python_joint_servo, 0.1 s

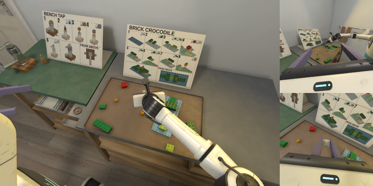R joints 84 28 -91 95 -130 47 47, 628 12 90, 63 43 -64, 57 -82 0, 31. L joints -37 33 75 129 -43 78 -32, 288 335 264, 66 -75 -7, -71 -64 29, 128. Torso joints 261. Base. Camera 206 -178 692, 54 27 -80, 44 -90 -1
right.servo_j([1.461, 0.488, -1.582, 1.662, -2.277, 0.826, 0.829])
right.gripper.move(0.031)
left.servo_j([-0.648, 0.569, 1.308, 2.257, -0.745, 1.353, -0.563])
left.gripper.move(0.128)
torso.move(0.261)
base.move(0.000, 0.000, 0.000)

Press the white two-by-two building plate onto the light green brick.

right.servo_j([1.433, 0.602, -1.557, 1.879, -2.427, 1.004, 1.054])
right.gripper.move(0.000)
left.servo_j([-0.648, 0.569, 1.309, 2.258, -0.745, 1.353, -0.562])
